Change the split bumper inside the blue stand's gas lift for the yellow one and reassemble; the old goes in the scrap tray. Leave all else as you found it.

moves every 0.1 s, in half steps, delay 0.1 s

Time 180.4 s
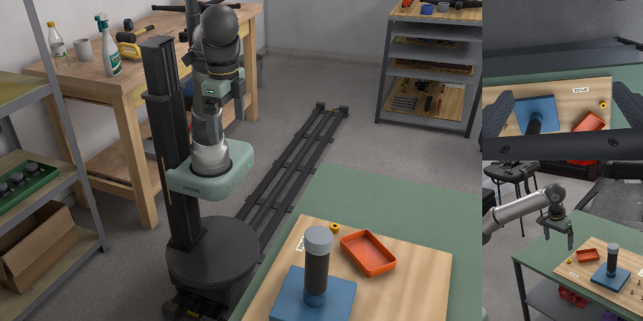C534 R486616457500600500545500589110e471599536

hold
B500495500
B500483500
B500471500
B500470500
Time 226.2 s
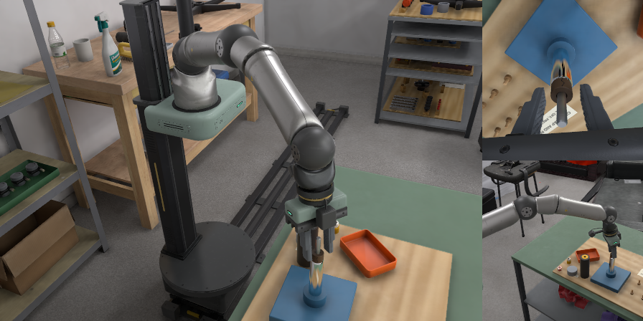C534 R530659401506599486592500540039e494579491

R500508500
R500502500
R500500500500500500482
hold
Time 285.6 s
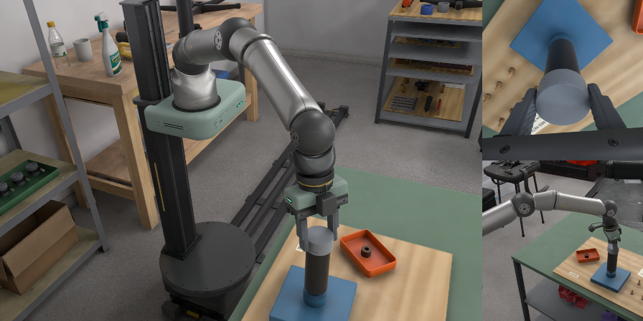C534 R529651401507599484592500540055e493575492

R500548500
hold
hold
R500534500
R500522500
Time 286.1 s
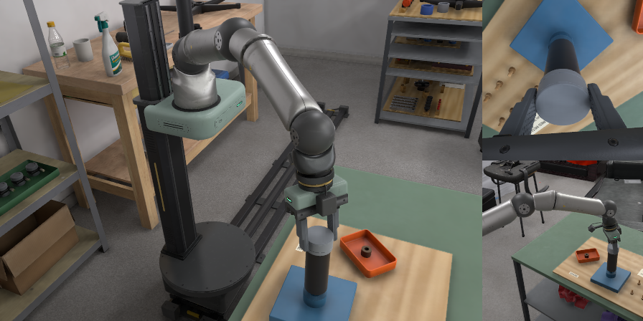C534 R529651401507599484592500540055e493576492

R500510500
R500498500
R500496500
hold
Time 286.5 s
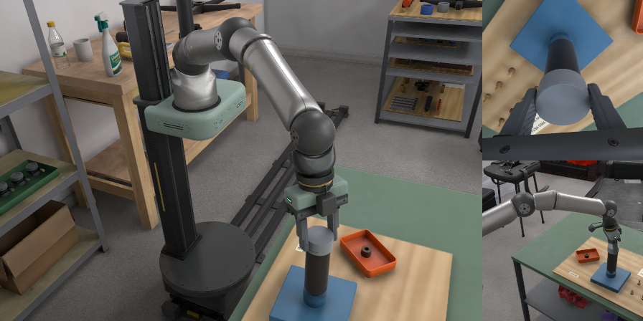C534 R529651401507599485592500540055e493575492

hold
R500496500500500500518
hold
hold
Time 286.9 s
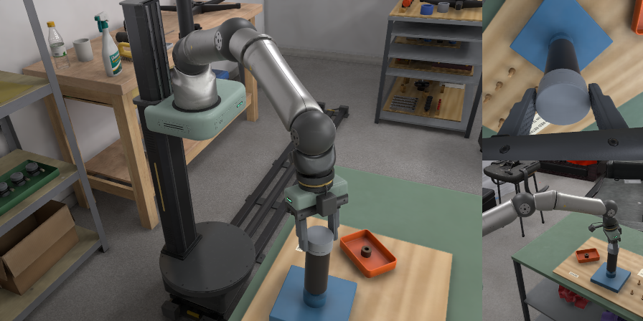C534 R529650401507599485592500540071e493575492

hold
R500486500
R500460500
R496442509
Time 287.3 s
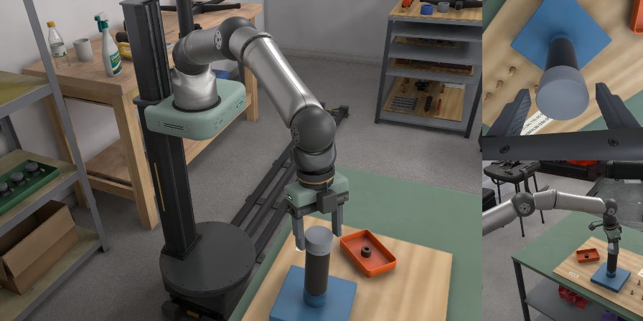C534 R529648401507599485592500540073e493575492

R489440525
R480446548
R472456566
R472470564
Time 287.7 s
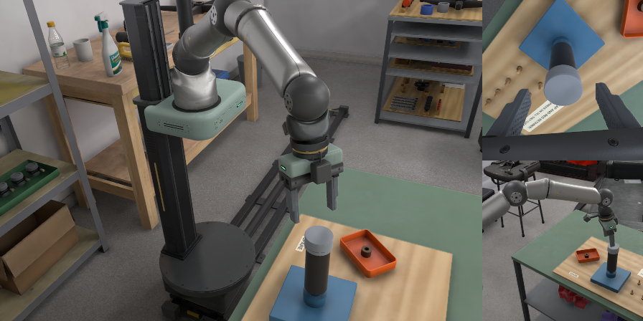C534 R526635408507599485592500540073e491562498

R480484546
R489494523
R496498509
hold
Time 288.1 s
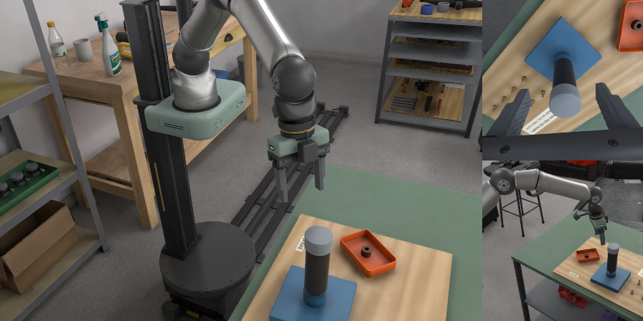C534 R522632417507599485592500540073e488549507

R500500500
hold
hold
hold
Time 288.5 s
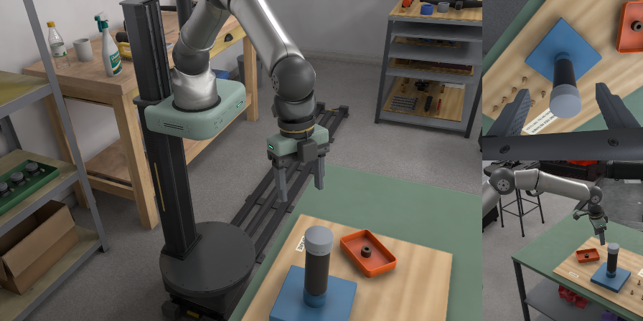C534 R522632417507599485592500540073e488549507

hold
hold
hold
hold
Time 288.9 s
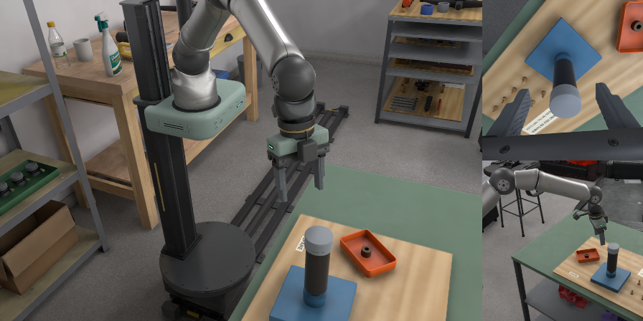C534 R522632417507599485592500540073e488549507

done
